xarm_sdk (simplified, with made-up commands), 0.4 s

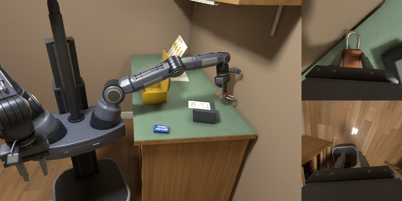R 442 -155 131, 0 0 -100, 1 -100 0, 40. L 196 843 68, 21 10 -97, 43 -90 0, 55. Base. Camera 958 -23 626, -78 38 -50, 43 90 2
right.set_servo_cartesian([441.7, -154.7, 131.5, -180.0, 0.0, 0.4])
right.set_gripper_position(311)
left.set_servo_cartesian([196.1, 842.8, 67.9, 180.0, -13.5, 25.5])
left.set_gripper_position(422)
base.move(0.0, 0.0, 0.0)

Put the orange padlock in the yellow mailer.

right.set_servo_cartesian([441.8, -155.0, 131.3, -179.9, 0.0, 0.4])
left.set_servo_cartesian([194.9, 840.0, 94.5, 180.1, -13.7, 25.5])
left.set_gripper_position(345)
